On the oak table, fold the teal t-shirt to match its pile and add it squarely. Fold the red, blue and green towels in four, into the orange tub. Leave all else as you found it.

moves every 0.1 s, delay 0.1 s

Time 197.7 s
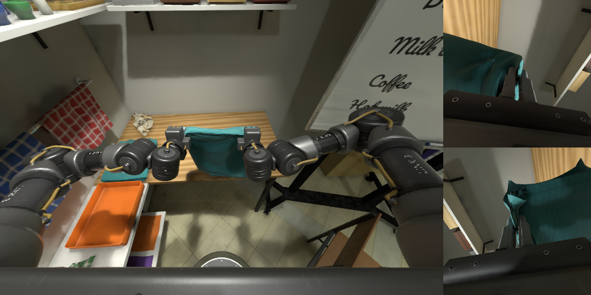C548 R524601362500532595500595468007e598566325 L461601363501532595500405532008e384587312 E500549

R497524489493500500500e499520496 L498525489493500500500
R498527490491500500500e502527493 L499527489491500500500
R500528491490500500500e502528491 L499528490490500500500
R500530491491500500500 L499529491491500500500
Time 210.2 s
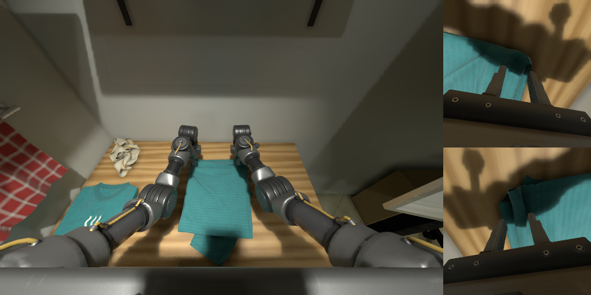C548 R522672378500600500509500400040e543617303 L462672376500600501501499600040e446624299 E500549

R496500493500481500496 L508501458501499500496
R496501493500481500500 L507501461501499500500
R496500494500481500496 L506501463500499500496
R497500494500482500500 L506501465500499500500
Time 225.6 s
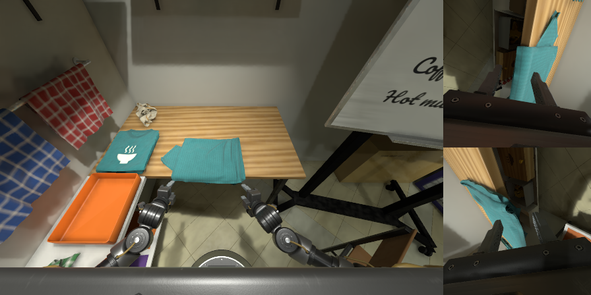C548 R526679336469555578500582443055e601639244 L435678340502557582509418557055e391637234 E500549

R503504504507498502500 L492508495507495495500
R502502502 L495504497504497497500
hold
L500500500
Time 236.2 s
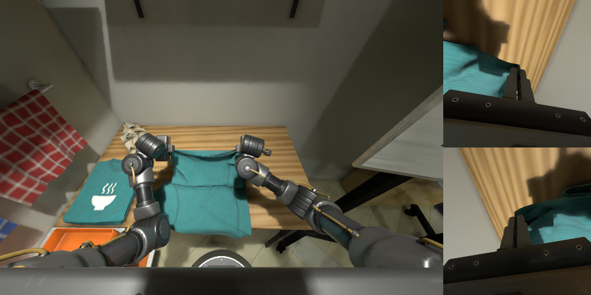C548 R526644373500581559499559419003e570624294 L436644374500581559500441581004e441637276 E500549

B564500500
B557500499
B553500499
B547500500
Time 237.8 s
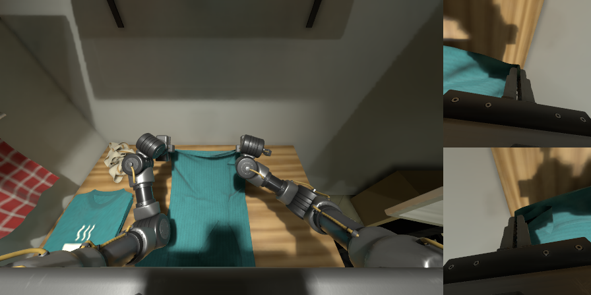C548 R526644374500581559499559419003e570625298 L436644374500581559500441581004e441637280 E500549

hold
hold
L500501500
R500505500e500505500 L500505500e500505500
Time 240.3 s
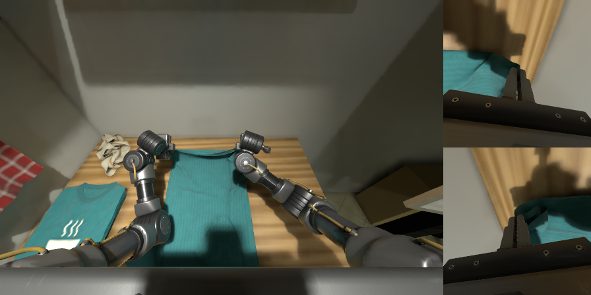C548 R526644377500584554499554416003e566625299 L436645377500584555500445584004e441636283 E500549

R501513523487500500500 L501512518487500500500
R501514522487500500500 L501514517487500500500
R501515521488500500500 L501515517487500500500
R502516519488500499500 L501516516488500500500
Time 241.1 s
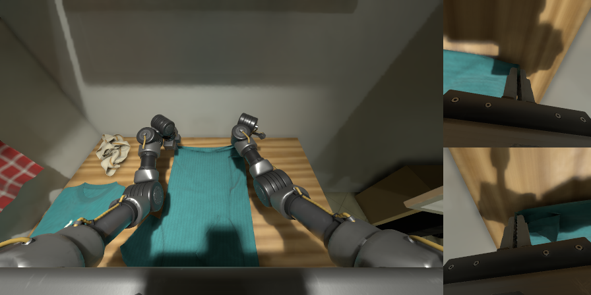C548 R528657392500597523500523403003e541612307 L437657389500597524500476597004e434621304 E500549

R501515511493500500500 L501515510492500499500
R500511507495500500500 L500511507495500500500
L500505503
R500501501
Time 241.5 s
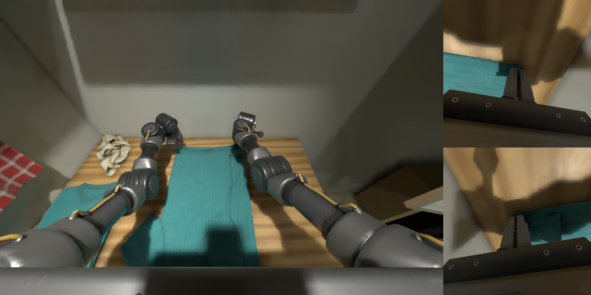C548 R528662396500599514500514401004e538601314 L437663393500599514500486599004e431613311 E500549

hold
R500501500
hold
hold
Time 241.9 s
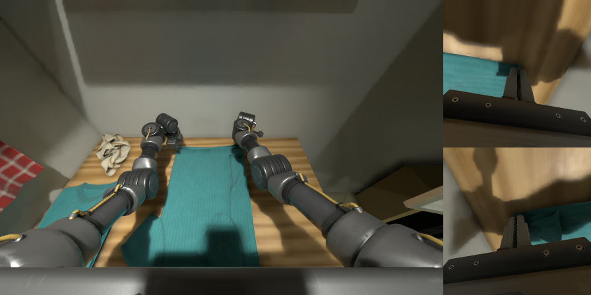C548 R528663397500599514500514401004e538600315 L437663393500599514500486599004e430613311 E500549

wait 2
R501501500500500500510 L500501500500500500510
R501501501500500500513 L500501501500500500516
R500501502 L500501502
R500500503501500500507 L500501504500500500528
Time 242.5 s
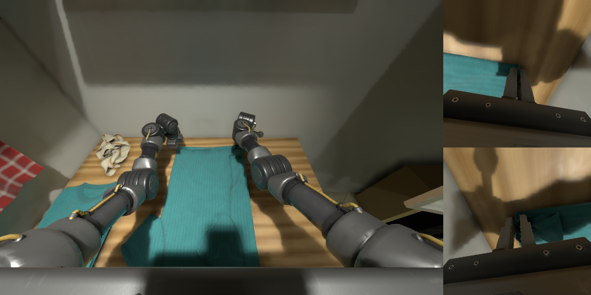C548 R528663397500599514500514401016e538601315 L437663393500599514500486599004e430613311 E500549

R500500504 L500501507
R500500505502500500507 L500501509501500500513
R500500507503500500500 L500500510502500500500
R500501506503500500504 L500500509502500500506
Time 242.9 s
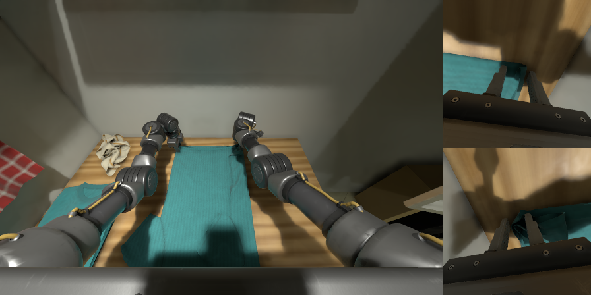C548 R528663398500599515500515401030e538599316 L437663396500599515500485599045e430611313 E500549

R500498504503500500500 L499498507502497499500
R500495501503500500500 L499495504503494499500
R500486499503500500500 L499485501503491498500
R500478496503500500500 L500476498503490498500
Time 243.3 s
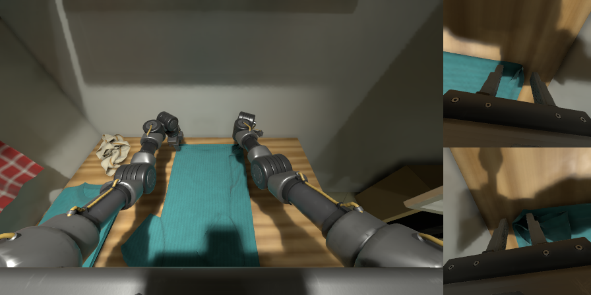C548 R528662400500598519500519402034e538600315 L437662399500598518496482598051e429609314 E500549

R500477494e501506496 L499475496502491498500
R500482495501500500500 L500482495501493499500
R500490498 L499490498
hold
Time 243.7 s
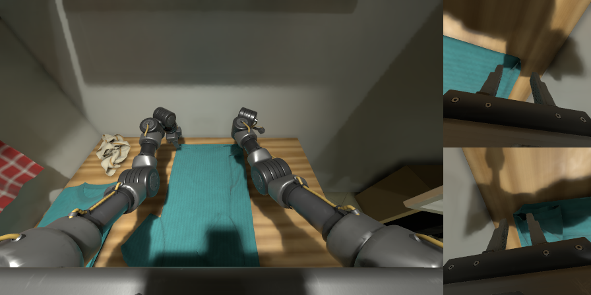C548 R528654398500597522500522403034e538604314 L437654398500598521484480596051e431612312 E500549

hold
hold
hold
hold
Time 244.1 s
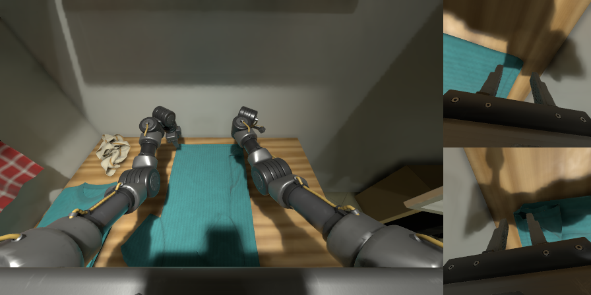C548 R528653398500597522500522403034e538604313 L437653397500598521482480596051e432612312 E500549

hold
hold
R499500493499500500496 L501499500500496499500
R498500484499500500489 L501499499500492498496
R498501476498500500500 L501500499500487497500
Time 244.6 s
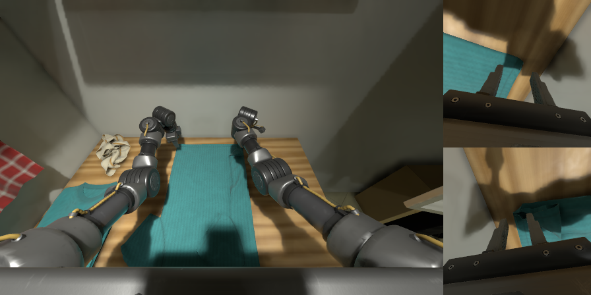C548 R528653397500598522500522402033e539604313 L437653397500598521481480596051e432612312 E500549

R498501472497500500493 L500500499500484497494
R497503471496500500500 L500500499500482497500
R497504472496500500493 L500501499500482497500
R497505475495500500500 L500501499500482496500
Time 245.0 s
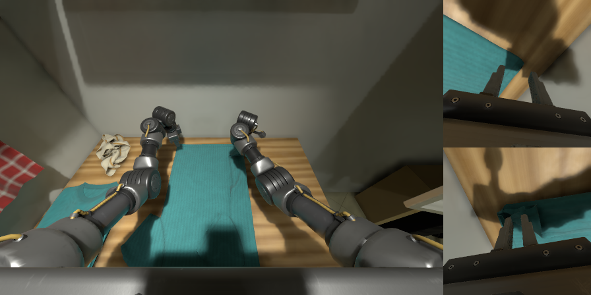C548 R526653387500598519500519402016e544612309 L437653397500598520461481590045e433613311 E500549

R498505479495500500491 L500500499501483496496
R499505483496500500500 L501500499501483496500
R500506485496500500500 L501501499500482496500
R500506490497500500500 L500501499500483497500
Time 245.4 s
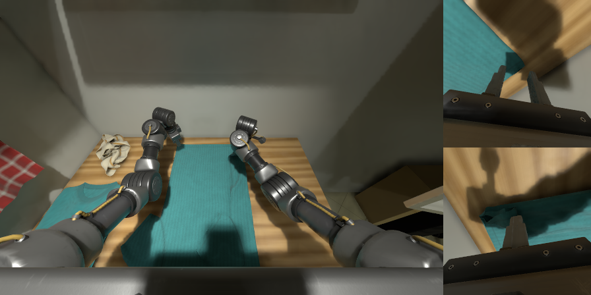C548 R525655378500599513500513401000e549616306 L437653397500598521439483577041e433615310 E500549

R500508493497500500500 L500501499500484497496
R500511495 L500502499500484497500
R500513496498500500500 L500502499500483496500
R500513496498500500500e493500498 L500503499500484496500
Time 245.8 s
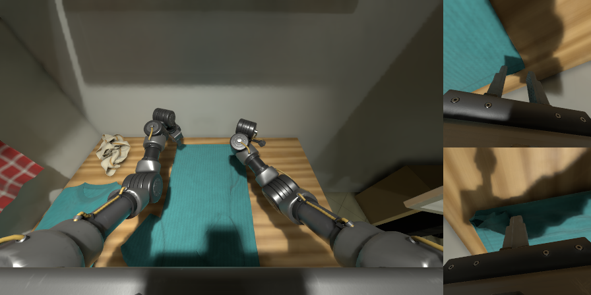C548 R525659375500600510500510400000e549618304 L437654396500598521422487561037e434615309 E500549

R500510498498500500500 L500502499500485497497
R499506501 L500502500500485497500
R499503504 L500502500500486497500
R499500509 L500502500500487497500
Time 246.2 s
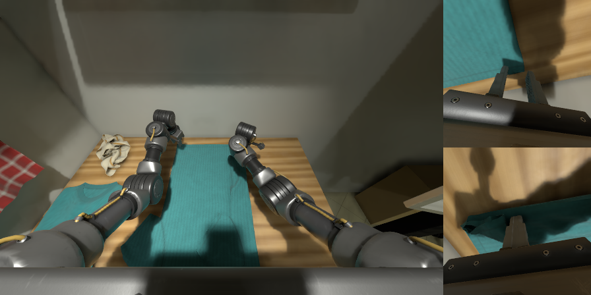C548 R525663374500600507500507400000e546618304 L437655396500598521410491542034e434616309 E500549

R499499514 L500502499500488498500
R498500518 L500502500500488498500
R496500520 L500502500500488497500
R494499521 L500503501500488497500
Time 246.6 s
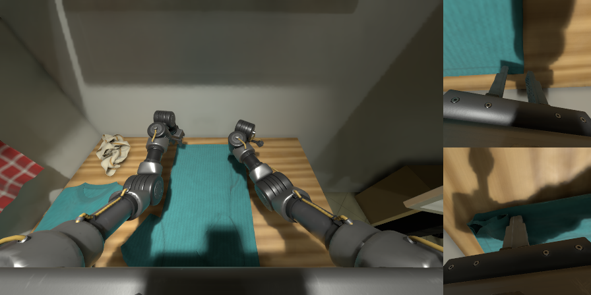C548 R525663379500600507500507400000e541614306 L437656396500598521403495525034e434617308 E500549

R493499521502500500500 L500503501500489498500
R490499521503500500500 L500503504500490498500
R487499520503500500500 L499503506500491498500
R484499520504500500500 L500505507500492499500
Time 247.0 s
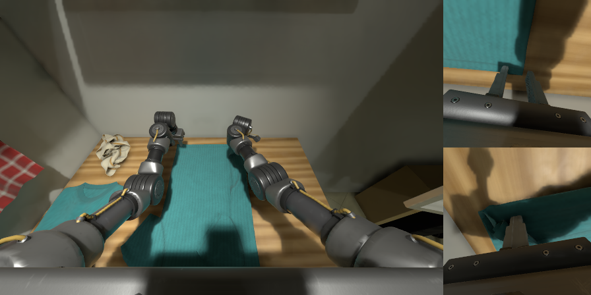C548 R522663388500600508500508400000e535605311 L437657397500598521400498510034e435616309 E500549

R483499520504500500500 L500506505500493499500
R481499519504500500500 L500507503
R481498518503500500500 L500507501500498499500
R484496513504500501500 L500510500
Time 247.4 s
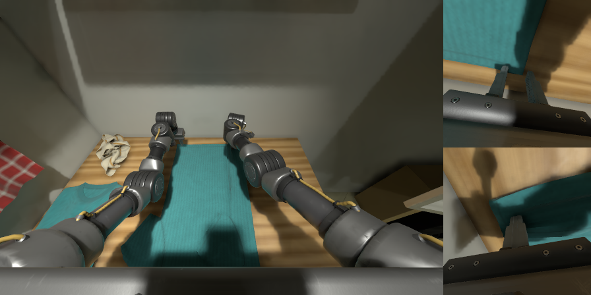C548 R515663395500599513500513401000e531594316 L437659399500598520400500500034e435614310 E500549

R491492509505500501500 L500511500
R499489504504500500500e500519490 L500510499
R505483500503500500500e505528488 L500506500
R510483495502500500500e509531487 L501504499
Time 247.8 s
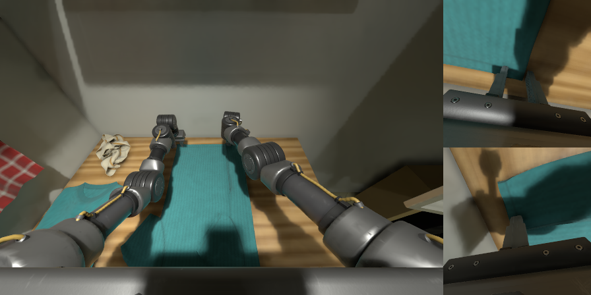C548 R511660399500598518500518402000e530590318 L437663399500598521400500500034e435614310 E500549

R511484493502500500500 L501502500
R509488493 L500502500
R506492495
R503497497500500500500 L500502500
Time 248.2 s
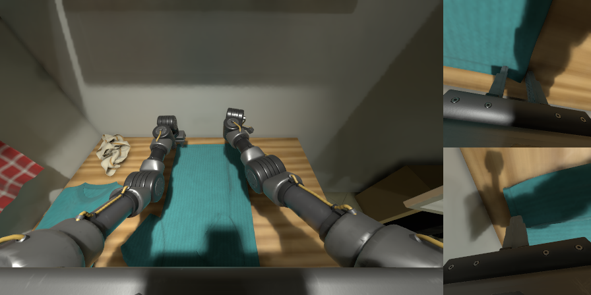C548 R515654398500598521500521402000e533601313 L437664399500598521400500500033e435614310 E500549

hold
hold
hold
R511498499501500500500 L501502500500500501495
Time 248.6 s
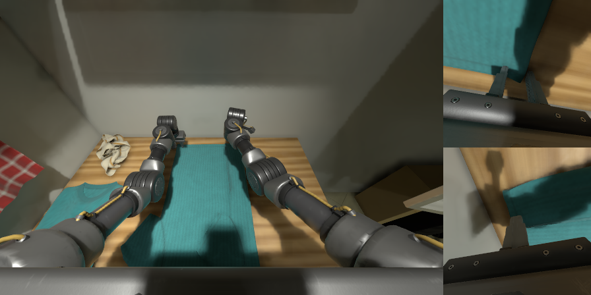C548 R515653397500598521500521402000e534602313 L437664399501598521400501500033e435614310 E500549

R523496498 L502502500500500501490
R537495496502500500500 L503502500
R545493495503500500500 L503502500500500500492
R549493493503500500500 L504502499
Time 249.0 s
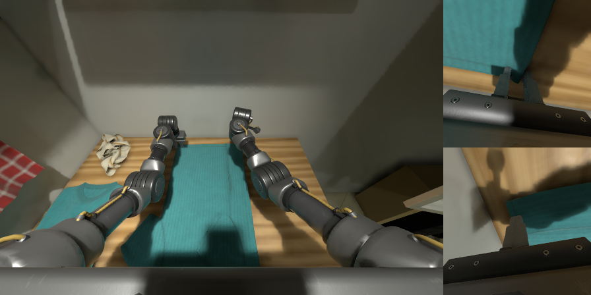C548 R523651396500597523500523403000e540607311 L437664399500598521400500500023e436614310 E500549

R548493493503500500500 L503502499500500500497
R539494495502500500500 L503502500
R527496497502500500500 L503502500500500500494
R514498498 L504502500500500500494
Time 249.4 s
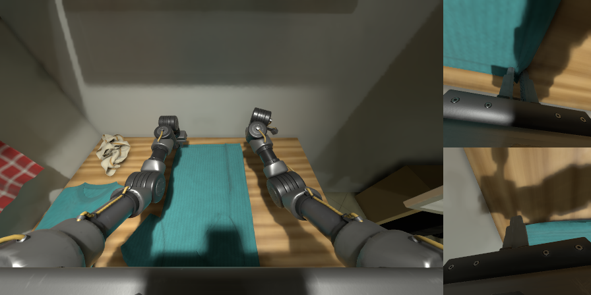C548 R542649393500596527500527404000e554616307 L438664399500598521400500500013e436615310 E500549

L504502500500500500495
L504502500
hold
hold
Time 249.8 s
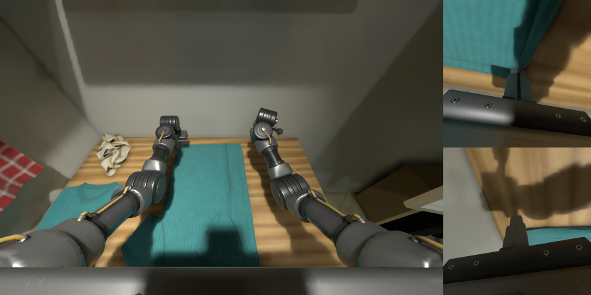C548 R546648392500596528500528404000e556617307 L440664399500598521400500500003e437615310 E500549

hold
hold
L502495499
L505487499501500500500
L509477500502500500500
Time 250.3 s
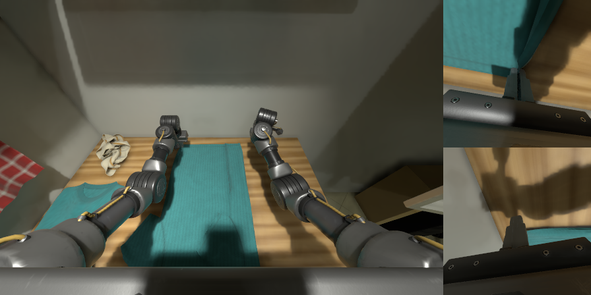C548 R546648392500596528500528404000e556617306 L441663399500598521400500500003e437615310 E500549

L513472499503500500500
L518471498503500502500
L523475498503500504500
L527480499503500505500
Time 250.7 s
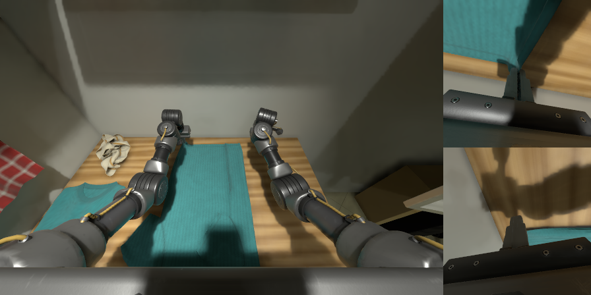C548 R546648392500596528500528404000e556617307 L446652398498597525400498500003e439616309 E500549

L530485499503501506500
L531491499502501506500
L532496499502500506500
L532503499502500507500
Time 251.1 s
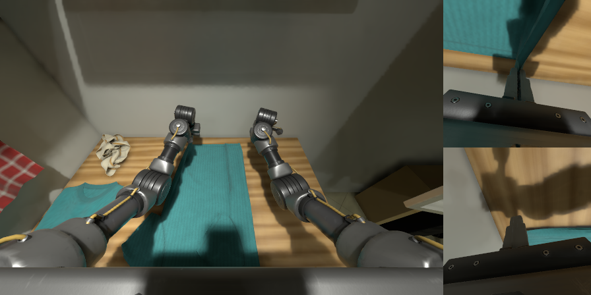C548 R545648392500596528500528404000e556617306 L458647398491595529400490500003e441614310 E500549

L531510499502500508500
L529515500501500508500
L527518500501500507500
L526520500501501506500
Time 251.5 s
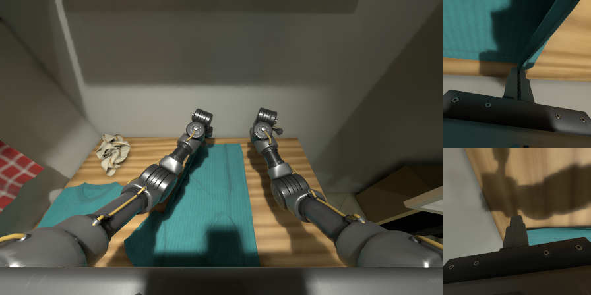C548 R545648392500596528500528404000e556617306 L471651398480593530402479499003e446611312 E500549

L523522500500501505500
L517519500500500503500
L511514500500500502500
L506508500
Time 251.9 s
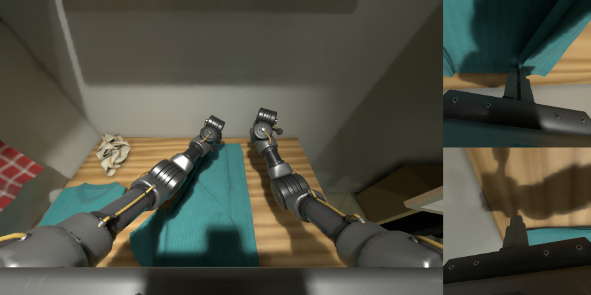C548 R545648392500596528500528404000e556617306 L479660398475592531404473500003e454607313 E500549

hold
hold
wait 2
L505501500
L510503500500500499510
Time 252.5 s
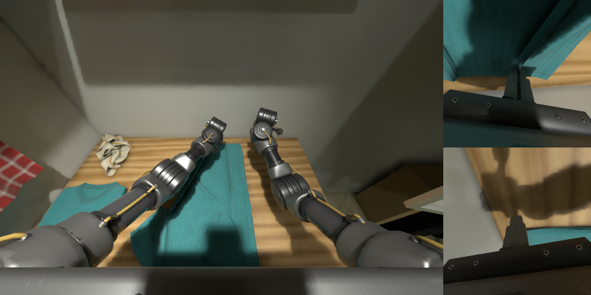C548 R545648392500596528500528404000e556617306 L480661398474592531404473500003e456606313 E500549

L514503500500500497506
L514504499500500495516
L512503500500500495500
L509502499500500495524
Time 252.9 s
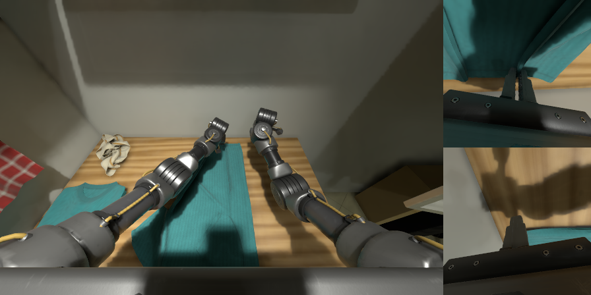C548 R545648392500596528500528404000e556617306 L484662398478592531403477500007e459605313 E500549

L509500500500500496500
L510500500500500495513
L509497500500500495500
L506493498500500494500
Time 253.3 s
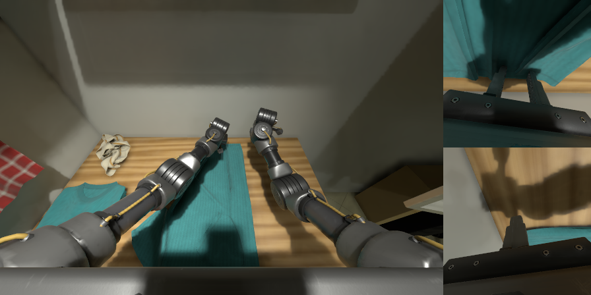C548 R546648392500596528500528404000e556617306 L489663398484594531401483500040e461605313 E500549

L501481495501500494500
L496472493501500495500
L494472493500500496500
L495479495
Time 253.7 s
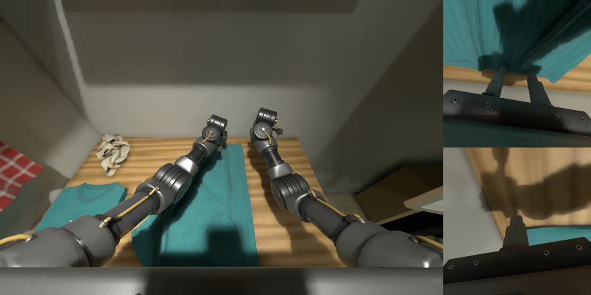C548 R545648392500596528500528404000e556617306 L489656396491595531400491500040e458609310 E500549

L497489498499500499500
hold
hold
hold
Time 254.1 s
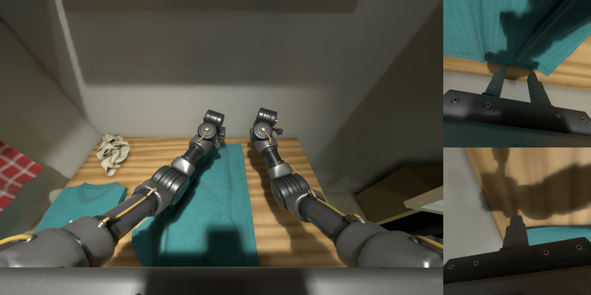C548 R545648392500596528500528404000e556617306 L488650395493595531400493500040e457610310 E500549

hold
B498500500
B490500500
B479500500
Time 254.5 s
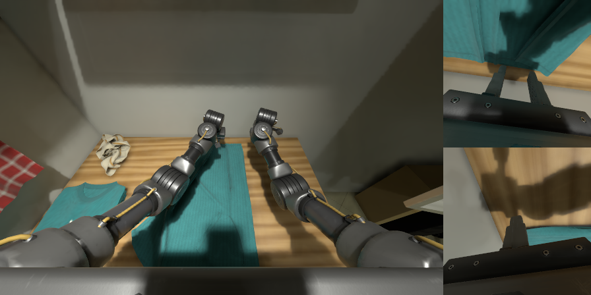C548 R545648392500596528500528404000e556617306 L488651395493595530400493500040e457610310 E500549

B469500500
B460500500
B451500500
B444500499
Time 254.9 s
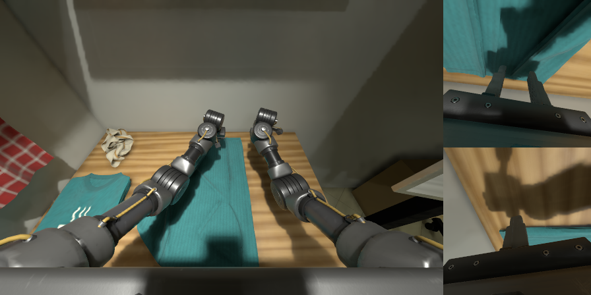C548 R545648392500596528500528404000e556617309 L488651395493595530400493500040e457610312 E500549

B439500499
B435500500
B434500500
B435500500
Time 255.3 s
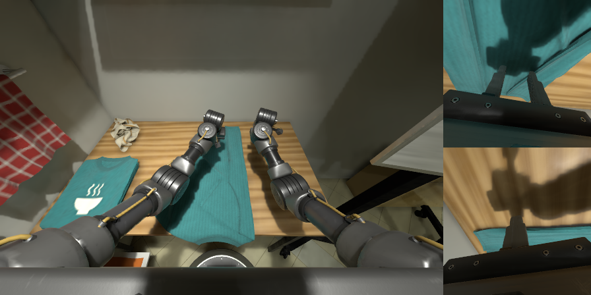C548 R545648392500596528500528404000e556617310 L488650395493595531400493500040e457610314 E500549

B436500499
B440500500
B445500500
B452500500
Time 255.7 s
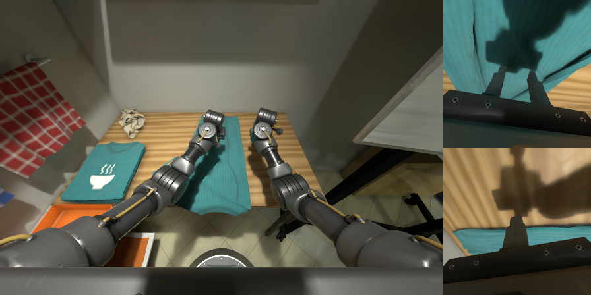C548 R545648392500596528500528404000e556617310 L488650395493595531400493500040e457610313 E500549

B462500499
B471500500
L500502503500500500500 B481500500
hold
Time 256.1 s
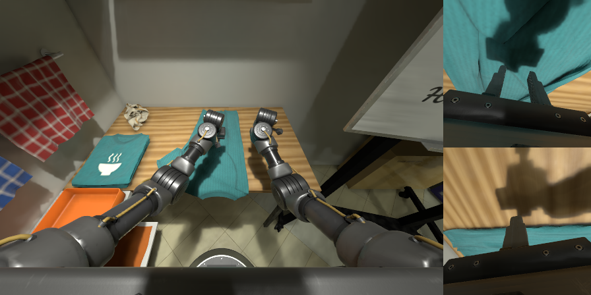C548 R545648393500596528500528404000e556617308 L488650395493595531400493500040e457610312 E500549

L500501501
hold
hold
hold
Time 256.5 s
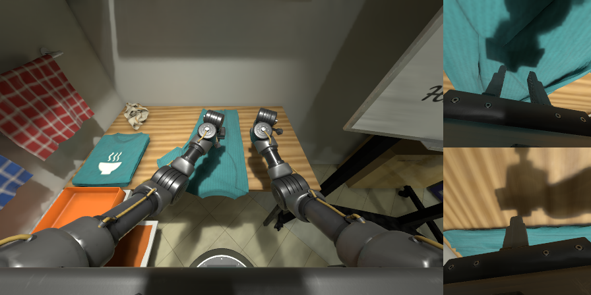C548 R546648392500596528500528404000e556617306 L488651395493595531400493500040e457610309 E500549

hold
hold
hold
hold
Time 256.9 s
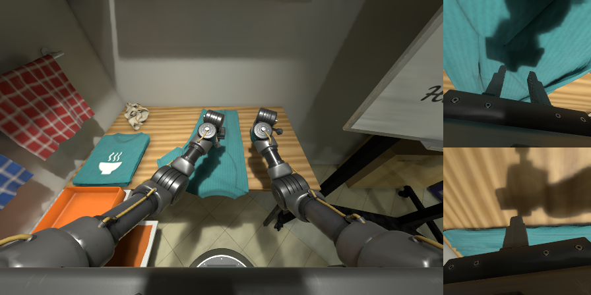C548 R545648392500596528500528404000e556617306 L488650395493595531400493500040e457611310 E500549

R500496500e500496500 L500496500e500496500
R500489499e500489500 L500489499e500489500
R500481500e500481500 L500481500e500481500
R500474500e501477501 L500475499e500477500
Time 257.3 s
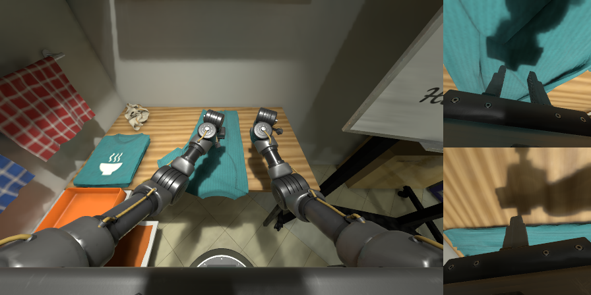C548 R545648392500596528500528404000e556618306 L488650395493595531400493500040e457611310 E500549

R500471499e502476501 L500471500e500476501
R500472499e502476501 L500472500e500476501
R500477500e500477500 L499476500e500477500
R500478501e500477500 L499478500e500478500
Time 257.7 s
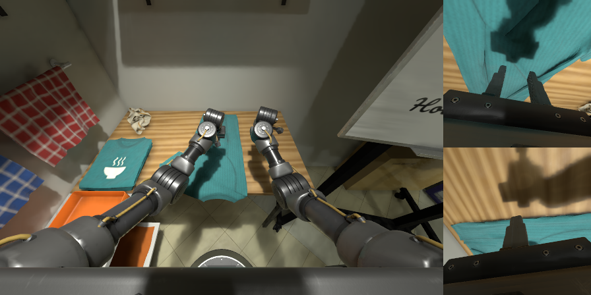C548 R545646392500596528500528404000e557618307 L488649395493595531400493500040e457611310 E500549

R500478500e500478500 L500479500e500478500
R500478499e500478500 L500478500e500478500
R500478500e500478500 L500478499e500478500
R500482500e499479499 L500481499e500479499
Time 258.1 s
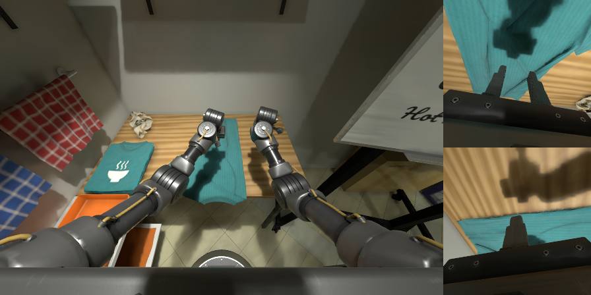C548 R545646392500596528500528404000e557618307 L488649395493595531400493500040e457611310 E500549

R500489500e498484498 L500489500e500484499
L500496500
hold
R500500500
